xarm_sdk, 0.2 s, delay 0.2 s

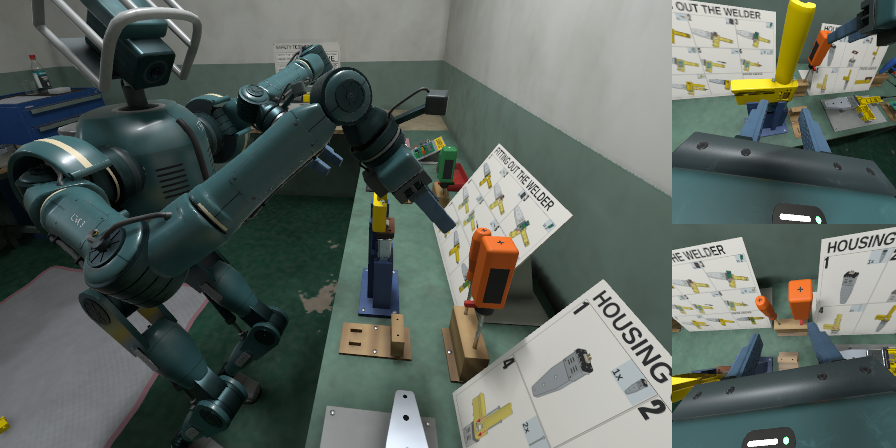R 653 -127 323, 61 24 -76, 35 -94 -2, 63. L 438 35 316, 85 -16 -50, -18 -98 0, 44. Base. Camera 651 -580 552, -27 82 -50, 95 30 -3
right.set_servo_cartesian([653.1, -127.0, 322.8, -178.7, -40.8, 19.7])
right.set_gripper_position(490)
left.set_servo_cartesian([438.2, 34.6, 316.2, -179.7, -60.1, -10.7])
left.set_gripper_position(339)
base.move(0.0, 0.0, 0.0)

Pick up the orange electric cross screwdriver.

right.set_servo_cartesian([689.9, -143.5, 311.7, -178.9, -40.3, 9.2])
right.set_gripper_position(522)
left.set_servo_cartesian([438.6, 34.7, 315.9, -179.7, -60.1, -10.7])
base.move(-0.1, 0.2, 0.0)
